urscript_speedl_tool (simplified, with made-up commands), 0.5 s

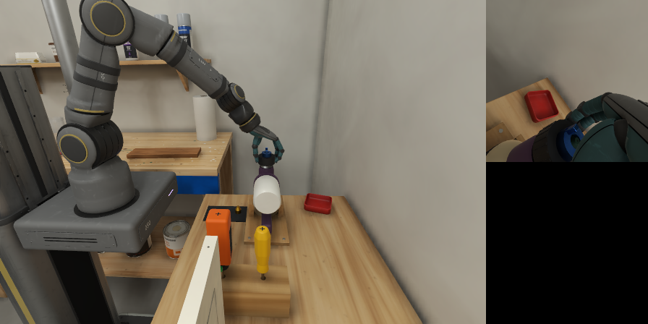R 66 278 692, -1 100 -1, 99 1 12, 44, tips 12 11 104, 18 68 105, 4 68 105. Base. Camera 486, -1 38 92, 100 2 0

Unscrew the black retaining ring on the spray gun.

speedl(in_tool([0.000, 0.001, 0.000, -0.01, 0.00, -1.70]), a=5)
rq_move(165)
set_thumb([0.007, 0.032, -0.013])
set_index([-0.001, -0.023, -0.008])
set_middle([0.001, -0.014, -0.004])
set_base([0.000, 0.000, 0.000])
